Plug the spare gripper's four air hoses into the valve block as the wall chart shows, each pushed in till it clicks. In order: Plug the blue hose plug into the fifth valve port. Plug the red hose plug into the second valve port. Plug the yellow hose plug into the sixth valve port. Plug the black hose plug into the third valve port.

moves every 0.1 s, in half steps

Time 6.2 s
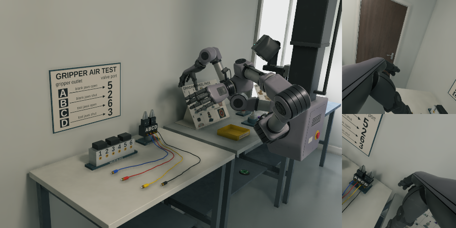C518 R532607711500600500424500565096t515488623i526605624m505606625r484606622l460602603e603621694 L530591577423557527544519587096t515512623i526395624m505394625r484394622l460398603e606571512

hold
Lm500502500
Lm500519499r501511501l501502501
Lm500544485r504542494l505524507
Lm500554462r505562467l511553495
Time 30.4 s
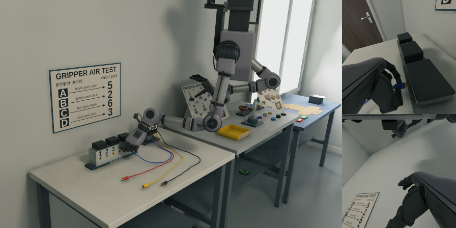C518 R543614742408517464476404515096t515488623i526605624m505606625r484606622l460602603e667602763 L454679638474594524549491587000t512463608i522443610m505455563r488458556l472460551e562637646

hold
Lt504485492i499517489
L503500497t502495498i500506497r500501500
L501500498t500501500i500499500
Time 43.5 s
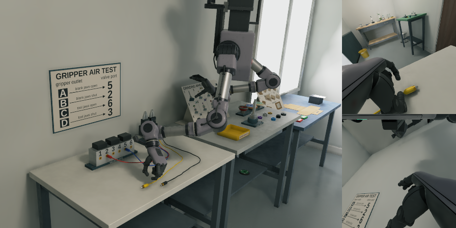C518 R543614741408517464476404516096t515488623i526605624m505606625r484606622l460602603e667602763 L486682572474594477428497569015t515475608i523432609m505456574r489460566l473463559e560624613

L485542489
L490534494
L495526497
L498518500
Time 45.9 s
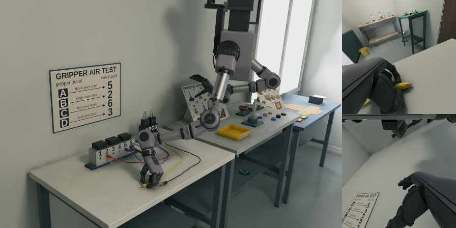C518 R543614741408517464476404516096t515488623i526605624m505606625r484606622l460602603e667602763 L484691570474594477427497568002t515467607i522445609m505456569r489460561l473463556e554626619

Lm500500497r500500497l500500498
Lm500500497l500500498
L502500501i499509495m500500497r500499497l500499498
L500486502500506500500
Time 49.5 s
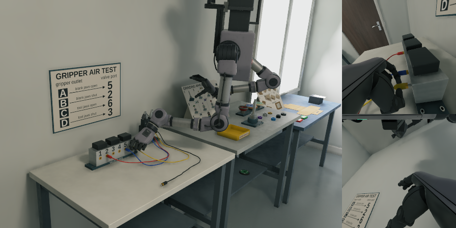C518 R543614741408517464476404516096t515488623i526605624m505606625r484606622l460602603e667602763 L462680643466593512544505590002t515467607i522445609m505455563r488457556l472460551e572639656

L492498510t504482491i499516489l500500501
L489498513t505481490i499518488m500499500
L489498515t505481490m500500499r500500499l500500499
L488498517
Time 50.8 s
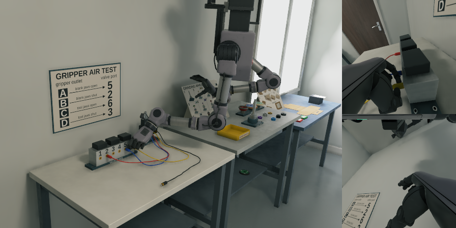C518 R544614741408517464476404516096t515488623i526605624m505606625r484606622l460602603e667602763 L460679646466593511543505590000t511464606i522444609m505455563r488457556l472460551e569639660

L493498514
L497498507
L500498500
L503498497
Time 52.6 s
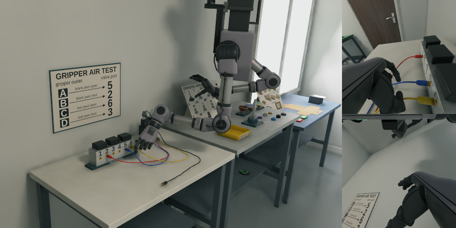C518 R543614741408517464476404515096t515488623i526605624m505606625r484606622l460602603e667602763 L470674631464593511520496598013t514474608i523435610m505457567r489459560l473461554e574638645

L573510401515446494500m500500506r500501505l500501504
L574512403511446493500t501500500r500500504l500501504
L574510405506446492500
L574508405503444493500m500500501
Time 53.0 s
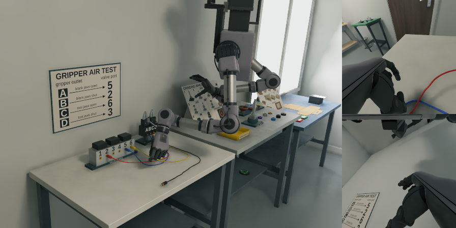C518 R543614741408517464476404515096t515488623i526605624m505606625r484606622l460602603e667602763 L485676612463593506484487598015t515475608i523433610m505457573r489460565l473462558e581631624

L576504404499442494500m500500501
L575500407494442493500
L569498416490446492500
L559500427488452494500
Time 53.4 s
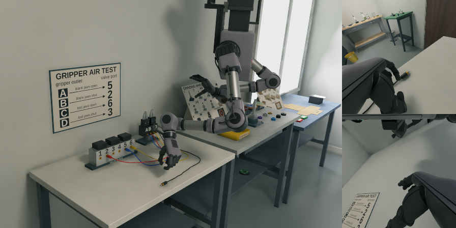C518 R543614741408517464476404515096t515488623i526605624m505606625r484606622l460602603e667602763 L503676589469594487441491580015t515475608i523433610m505457574r489460566l473462559e583620607

L542506449489464496500
L526510471493474496500
L510510489497486497500
hold
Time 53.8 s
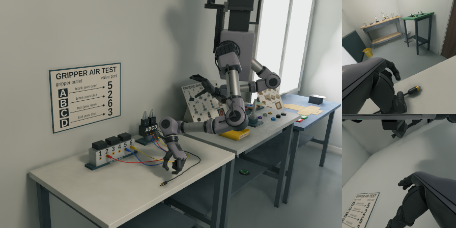C518 R543614741408517464476404515096t515488623i526605624m505606625r484606622l460602603e667602763 L509678581475594476426497567015t515475608i523433610m505457574r489460566l473462559e582618604

L502500500
hold
L498502499
L490516492500496500500
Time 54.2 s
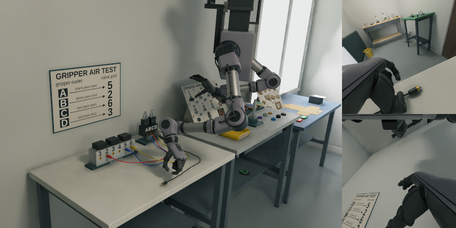C518 R543614741408517464476404515096t515488623i526605624m505606625r484606622l460602603e667602763 L509678581475594476426497567015t515475608i523433610m505457574r489460566l473462559e582618604

L482532486500494502500
L478546485500494502500
L482552486500494500500
L488542493
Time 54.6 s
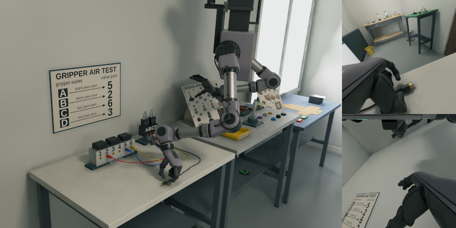C518 R543614741408517464476404516096t515488623i526605624m505606625r484606622l460602603e667602763 L506686578476594476423497564015t515475608i523433610m505457574r489460566l473462559e576624610

L495528497
hold
L500504500
hold
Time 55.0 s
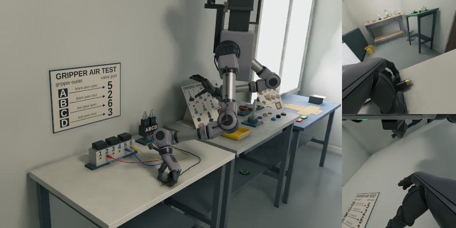C518 R543614741408517464476404516096t515488623i526605624m505606625r484606622l460602603e667602763 L504691577476594475423497563015t515474607i523433609m505457574r489460566l473462559e575625613

Lt500501501
Lt500499501i500501500
Lt500496501i499505500
hold
Li499505500
Lt500498501i500505500
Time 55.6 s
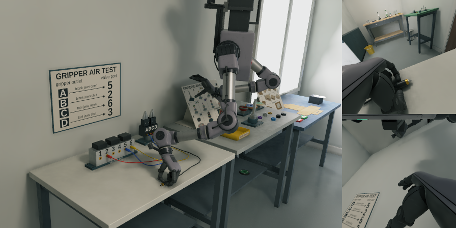C518 R543614741408517464476404516096t515488623i526605624m505606625r484606622l460602603e667602763 L504691578475594475423496563009t516471608i522438609m505457574r489460566l473462559e575625613

Li500505500
Lt500498500i500505500
Lt500497500i500505500
Lt499499501i500501500
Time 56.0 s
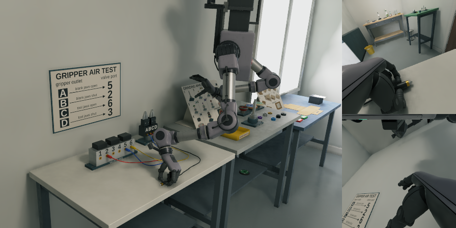C518 R543614741408517464476404516096t515488623i526605624m505606625r484606622l460602603e667602763 L504691577476594475423496563004t516469608i522443610m505457574r489460566l473462559e575625613

Lt500498499i500502498m500500499
Lt500494498i499506496m500500497r500500497l500500498
Lt501491497i500509495
Lm500500497r500500497l500500498
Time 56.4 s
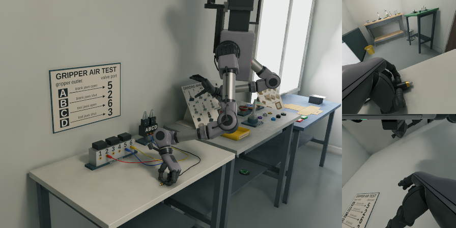C518 R543614741408517464476404516096t515488623i526605624m505606625r484606622l460602603e667602763 L504691577476594475423497563002t516468607i522445609m505457572r489460563l473462558e575625613

Lt501491497i499509495m500500497r500500497l500500498
Lm500500497l500500498
Lt501491497m500500497r500500497l500500498
Li499509496m500500497r500499497l500500498
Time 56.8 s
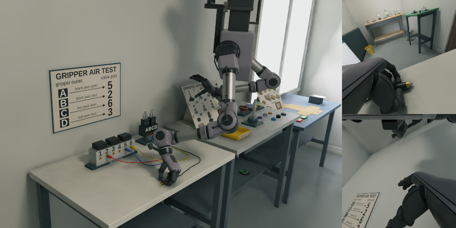C518 R543614741408517464476404516096t515488623i526605624m505606625r484606622l460602603e667602763 L504691577476594475423497563002t515467607i522445609m505456568r489460561l473462555e575625613

L502500500
L500488498500502500500m500500497r500499498l500499498
L493472497500508502500
L474456504505522503500t503494498i500506496m500499498r500499498l500499498
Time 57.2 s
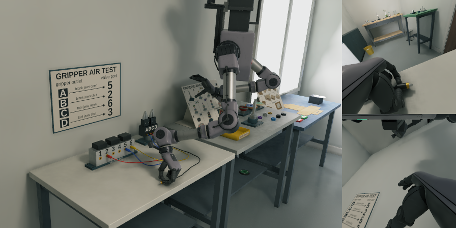C518 R543614742408517464476404515096t515488623i526605624m505606625r484606622l460602603e667602763 L504688577474594476424496565001t514467607i522445610m505456564r488459557l473461553e576624611

L453448517509536502500t503497500i500504498r500499499
L434456536509548502500m500499499r500499499l500499499
L419466550509560504500t502496499r500499500
L415478557507564504500t501495497
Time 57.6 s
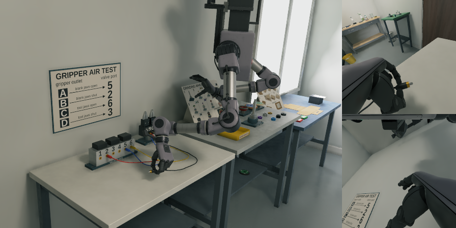C518 R543614741408517464476404515096t515488623i526605624m505606625r484606622l460602603e667602763 L490679585467594493451490587004t516469609i522445610m505455563r488458556l472460551e575622608

L416482554503564505500t501493497i500505497
L415486557497564505500t501492497i499506496
L415488559493564506500t502492497i500507496
L416492561489564507500t502491496i499508495
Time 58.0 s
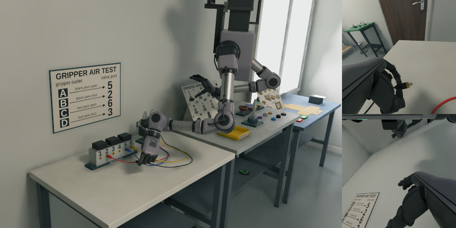C518 R543614741408517464476404516096t515488623i526605624m505606625r484606622l460602603e667602763 L471675597465593508497490599003t515468608i522445609m505455563r488457556l472460551e570627615

L420496560485562508500t502490496i499509495
L429506556483554508500
L440516551485546506500
L458522539489532505500
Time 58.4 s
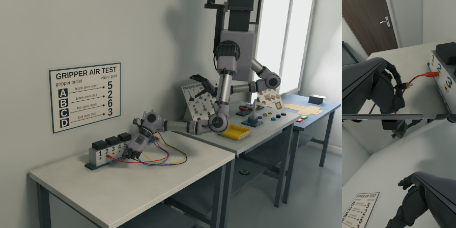C518 R543614741408517464476404516096t515488623i526605624m505606625r484606622l460602603e667602763 L456676610466593512537502593002t514467608i522445609m505455563r488457556l472460551e564631625

L475524524495520503500
L493518512
L499506502
Lt503494498i499506497
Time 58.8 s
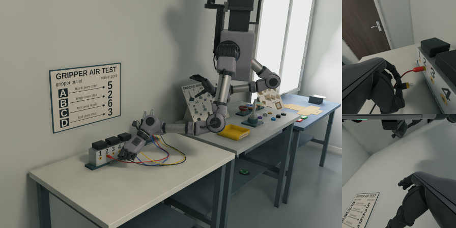C518 R543614741408517464476404516096t515488623i526605624m505606625r484606622l460602603e667602763 L453679613466593513545505589002t514467608i522445609m505455563r488457556l472460551e563633629

Lt503496498i500503498
L499500502
L491500506i500504498
L481502515499498502500
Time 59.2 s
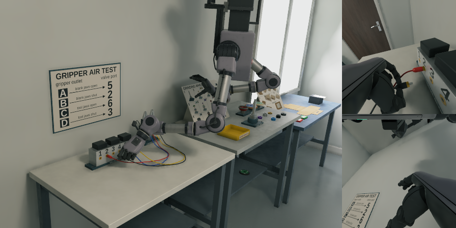C518 R543614741408517464476404516096t515488623i526605624m505606625r484606622l460602603e667602763 L452679613466593513545505589003t516468608i522444610m505455563r488457556l472460551e562633630

L469502524499496502500
L464502529
L471500523500498500500
L481498517
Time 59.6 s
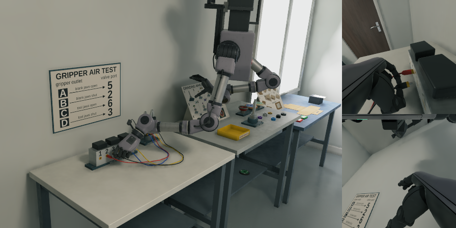C518 R543614741408517464476404515096t515488623i526605624m505606625r484606622l460602603e667602763 L445680619464593512543505590003t516468608i522444610m505455563r488457556l472460551e555634637

L488500511
L490500509
L493500506
Li500506497
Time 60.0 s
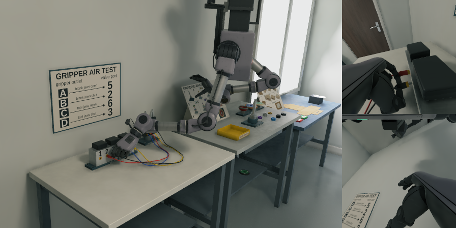C518 R543614741408517464476404516096t515488623i526605624m505606625r484606622l460602603e667602763 L443680620465593511543506590003t516468608i522444610m505455563r488457556l472460551e553634639

Lt502494498i500507496
Lt502493498
Lt502490496i499510494
L494498508t504483492i499515490m500500501
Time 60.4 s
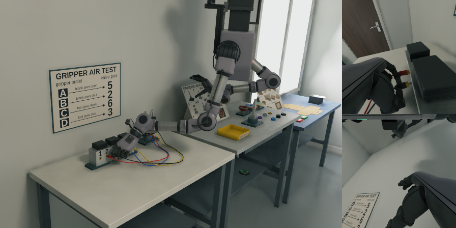C518 R543614741408517464476404516096t515488623i526605624m505606625r484606622l460602603e667602763 L443680620465593511543505590002t515467608i522445609m505455563r488457556l472460551e553634639

L491498512t504480490i498519487
L489498515
L486496518t505481490i499520486m500500499
L484496520
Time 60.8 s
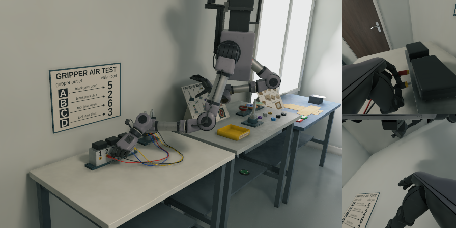C518 R544614741408517464476404516096t515488623i526605624m505606625r484606622l460602603e667602763 L443680620465593511543506590001t514465607i522444609m505455564r488457556l472460551e552634640

L483496524
L482496527t505481491
L478496530
L478496528
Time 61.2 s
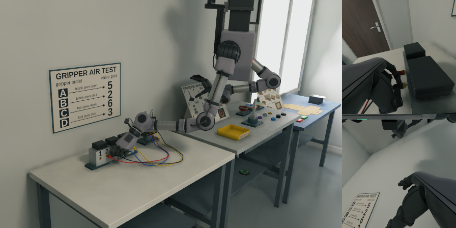C518 R544614741408517464476404516096t515488623i526605624m505606625r484606622l460602603e667602763 L442679622465593511543506590000t511464607i522444610m505455563r488457556l472460551e551634642

L483496524
hold
hold
hold
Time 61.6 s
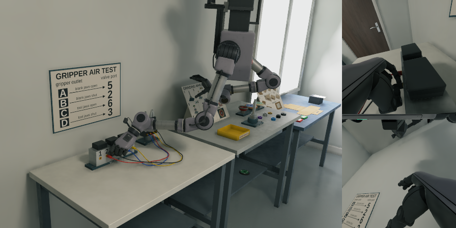C518 R544614741408517464476404516096t515488623i526605624m505606625r484606622l460602603e667602763 L441679623465593511543506590000t511463607i522443610m505455563r488457556l472460551e550634643

hold
L493498512
L496498507
L499498502
